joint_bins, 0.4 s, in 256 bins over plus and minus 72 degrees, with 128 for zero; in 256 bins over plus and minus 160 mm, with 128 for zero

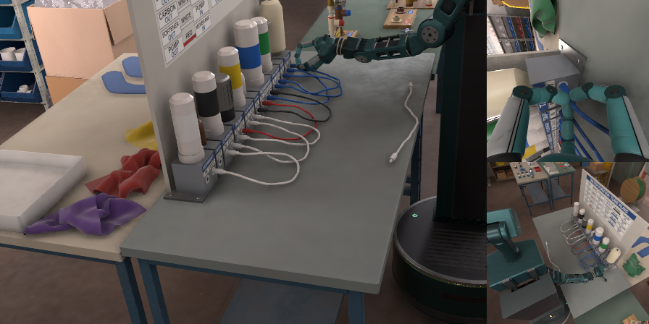R joints 110 20 55 -31 27 -121, -33 -604 42, 22 -87 -44, 42 49 -76, 3, tips 0 -6 132, 10 6 136, -10 6 136. Torso joints 702. Base. Camera 1917 -52 850, -80 -33 -50, -31 94 -12

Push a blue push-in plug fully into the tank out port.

129 126 132 125 127 132 0 128 127 128 129 128 128 128 128 128 128 128 128 128
